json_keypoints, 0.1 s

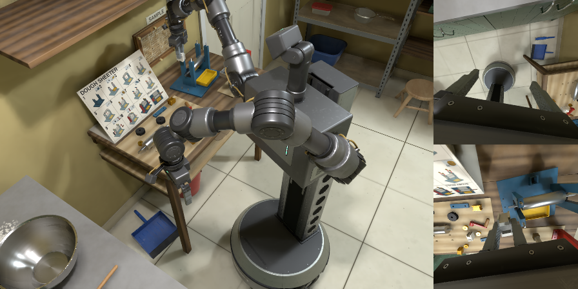R 83 -799 239, 0 0 -100, -86 -51 0, 24. L 527 7 329, 0 0 -100, 0 -100 0, 110. Base. Camera 741 631 1213, -34 -59 -73, -83 55 -5
{"right": {"points": [82.6, -799.3, 359.4, 101.4, -787.7, 239.5, 63.8, -810.2, 239.4]}, "left": {"points": [527.3, 6.8, 448.7, 527.3, -58.2, 328.7, 527.3, 71.8, 328.7]}, "base": [0.0, 0.0, 0.000]}

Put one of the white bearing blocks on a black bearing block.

{"right": {"points": [50.5, -814.5, 369.8, 58.9, -809.6, 249.8, 40.8, -819.9, 249.9]}, "left": {"points": [527.8, 7.0, 448.5, 527.8, -57.9, 328.4, 527.8, 72.1, 328.5]}}
